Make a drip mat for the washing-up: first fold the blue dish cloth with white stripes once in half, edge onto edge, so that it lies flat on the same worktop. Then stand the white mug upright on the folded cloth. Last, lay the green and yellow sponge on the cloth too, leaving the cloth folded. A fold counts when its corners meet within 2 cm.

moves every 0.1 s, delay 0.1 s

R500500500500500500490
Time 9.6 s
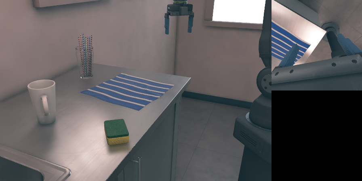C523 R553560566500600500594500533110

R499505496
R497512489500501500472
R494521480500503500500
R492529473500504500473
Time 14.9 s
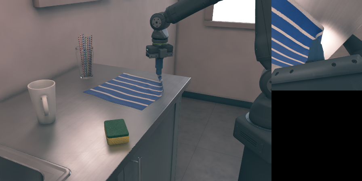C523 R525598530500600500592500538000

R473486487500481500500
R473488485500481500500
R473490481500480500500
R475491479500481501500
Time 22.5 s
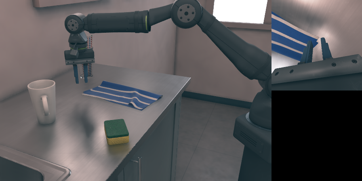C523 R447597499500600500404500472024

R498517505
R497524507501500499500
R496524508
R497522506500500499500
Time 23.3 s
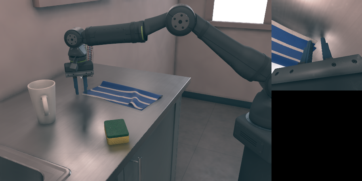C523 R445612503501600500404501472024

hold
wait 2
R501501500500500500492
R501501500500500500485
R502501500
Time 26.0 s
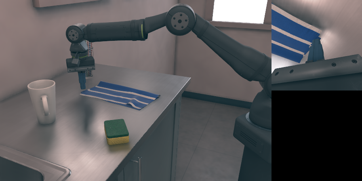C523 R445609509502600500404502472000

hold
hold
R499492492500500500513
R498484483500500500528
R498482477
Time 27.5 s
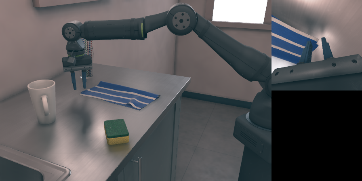C523 R444606501502600500404502472028

R499515505
R499513503
R500511502
R500507501
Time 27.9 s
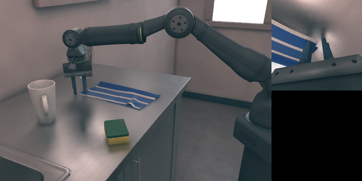C523 R444612503502600500404502472028

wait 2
R500501500500500500491
R501501500500500500482
R502501501
R502501501500500500472
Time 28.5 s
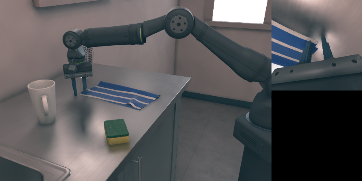C523 R444612502502600501404502472024

hold
R501501500
R502501500
hold
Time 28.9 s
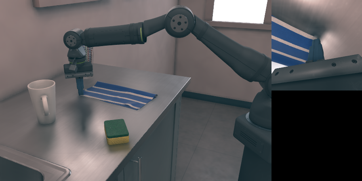C523 R444612503502600501404502472000

hold
hold
R497495499500500499512
R494489497501500497527
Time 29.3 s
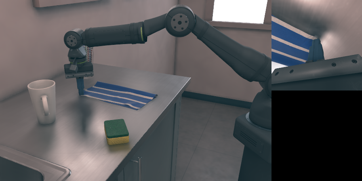C523 R444611503502600501404502472000

R492488496501500496500
R492491496501500497500
R495496497
hold
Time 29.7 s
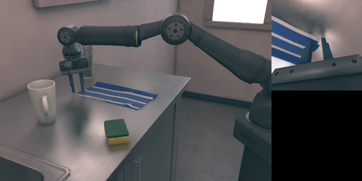C523 R441608501506600502404506472027

hold
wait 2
R499505501
R498510503
R498512502500500499500
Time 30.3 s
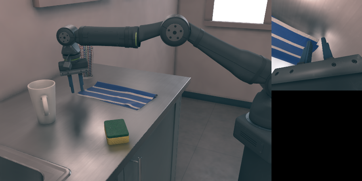C523 R441610502506600502404506472027

R499510501
R500507500
hold
hold
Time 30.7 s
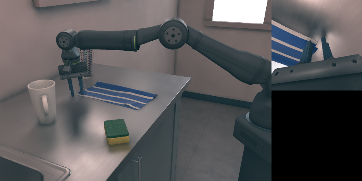C523 R441612502507600502404507472027

R500501500500500500491
R501501500
hold
hold
hold
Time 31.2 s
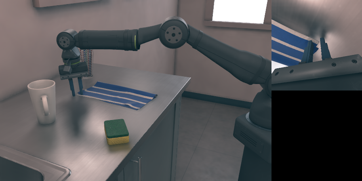C523 R441612502507600502404507472018

hold
hold
hold
R500501500500500500491
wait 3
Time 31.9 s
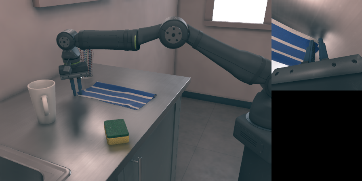C523 R441612502507600502404507472008

hold
hold
R500501500500500500495
R501502500
hold
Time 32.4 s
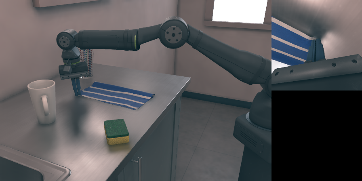C523 R441612502507600502404507472001

hold
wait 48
R502491503499500501500
R503480505499500502500
R505470509499500503500
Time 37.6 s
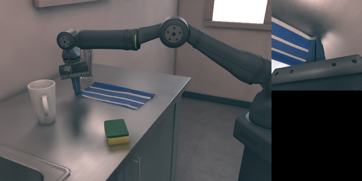C523 R442610503506600502404506472001

R506469510
R507469514500500501500
R506476514
R500496509
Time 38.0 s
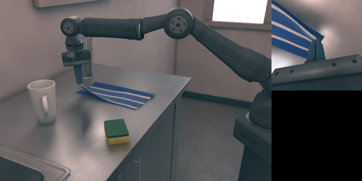C523 R444596508503600501404503471001

R493519500
R490529497
R493523498
R495521499
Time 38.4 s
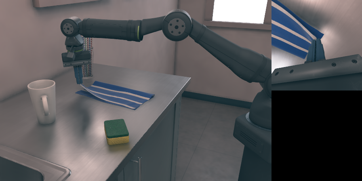C523 R441605508504600501404504471001

R496518498
R497512499
hold
hold
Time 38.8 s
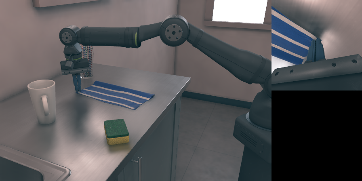C523 R440610507504600501404504471001

R500499500500500500513
R500498500500500500514
R499498500
R497498500500500500517
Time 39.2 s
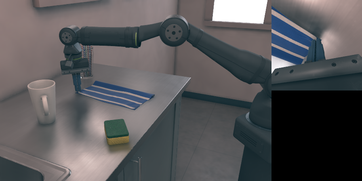C523 R440609507503600501404504471015

R494498499
R493497497500500500511
R495489494499500501500
R498480493499500502511
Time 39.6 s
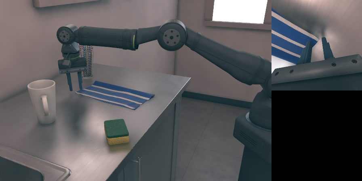C523 R438606506503600500404503471039

R499475493499500503500
R499478493
R499486495
R500496498500500501500
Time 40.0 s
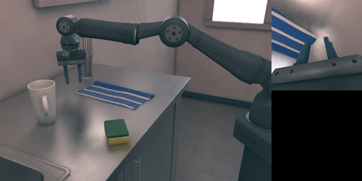C523 R437598503500600500404500471040

hold
hold
R511497498
R524492495
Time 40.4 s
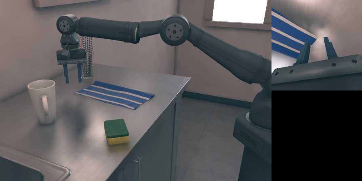C523 R439598503500600500404500471040

R536484492
R539480489501499500500
R527466485503494502500
R506457482506489504500
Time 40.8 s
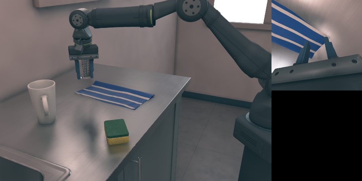C523 R453587498497600503406498466040

R492452478508487505500
R486455473508486505516
R481462465508485505500
R478473460509485505537
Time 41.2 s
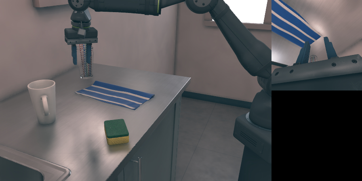C523 R448571488489599512414496449046

R476485455509486506500
R474492451508486506531
R474498451508486506500
R474501451508486506512
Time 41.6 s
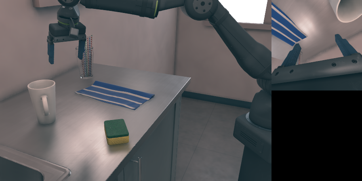C523 R438566468478595520426497433099

R475505452507486505500
R476509456506488505500
R481511464505491504500
R487510475504493503500
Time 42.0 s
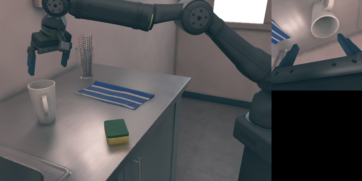C523 R429569450468592524439499421110

R493507488
hold
hold
hold
hold
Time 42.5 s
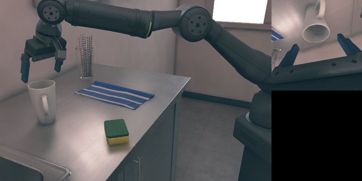C523 R427571447466591525441500419110

hold
R500500501
hold
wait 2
R497512502
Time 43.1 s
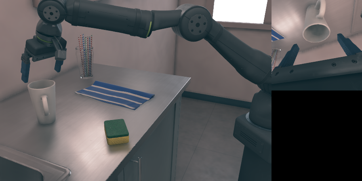C523 R427571447466591525441500419110

R494525504
R492534506
R492532506
R491529506
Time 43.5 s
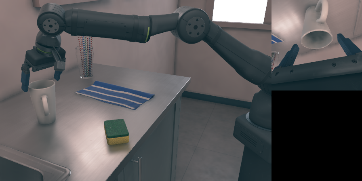C523 R424583449466591525441500419110

R493522505
R496513503
hold
hold
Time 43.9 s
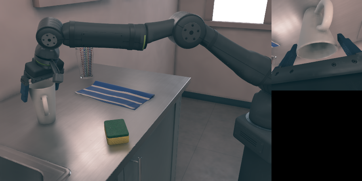C523 R422589451466591525441500419110

R499499500500500500460
R500499500500500500460
R500500500500500500460
hold
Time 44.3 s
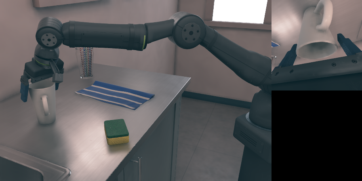C523 R422588451466591525441500419102

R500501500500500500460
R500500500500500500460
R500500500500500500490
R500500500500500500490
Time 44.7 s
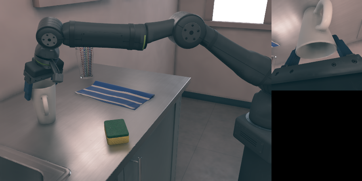C523 R422589451466591525441500419084

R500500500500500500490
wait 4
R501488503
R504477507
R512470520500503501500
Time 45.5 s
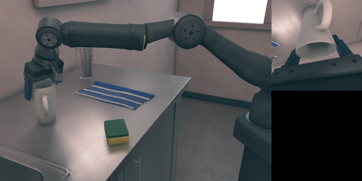C523 R422586451466591525441500419084

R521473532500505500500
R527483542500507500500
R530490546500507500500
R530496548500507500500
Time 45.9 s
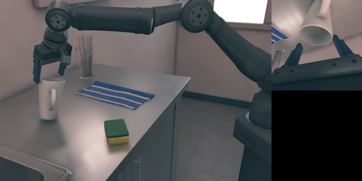C523 R431577465467590527435500424086

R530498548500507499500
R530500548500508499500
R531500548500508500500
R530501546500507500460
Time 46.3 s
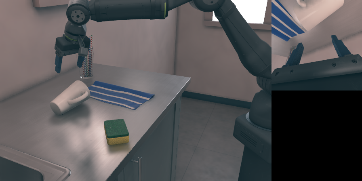C523 R443576485470591530428500431074

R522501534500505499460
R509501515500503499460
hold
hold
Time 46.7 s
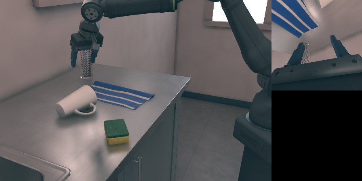C523 R450576496473591532424500436066

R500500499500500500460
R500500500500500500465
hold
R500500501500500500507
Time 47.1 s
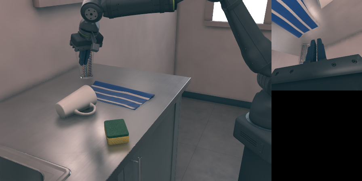C523 R450576496473591532423500436000

R501501499498502500500
R502503498495505500515
R504505496491508500500
R505506495487510500511
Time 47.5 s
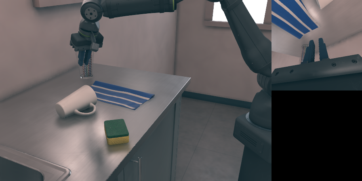C523 R451577496474592529421497439015

R506506493485511500500
R506506493485512500511
R506506493485513500500
R505506494484513500511
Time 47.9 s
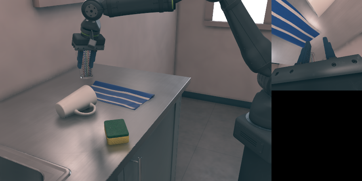C523 R453580493478597511411485458037

R505506493485512500500
R505506494485513500512
R505505493485513500500
R504505494484513500511
